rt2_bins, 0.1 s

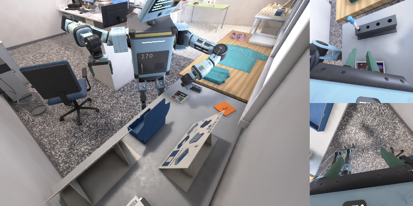R 298 -384 347, 0 0 -100, -1 -100 0, 110. L 229 266 99, -61 28 -74, 79 36 -50, 31. Base. Camera 1165 -195 860, -70 13 -70, 19 98 -1

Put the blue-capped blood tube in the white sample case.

0 128 128 128 128 128 128 0 122 133 129 158 126 145 184 128 128 128
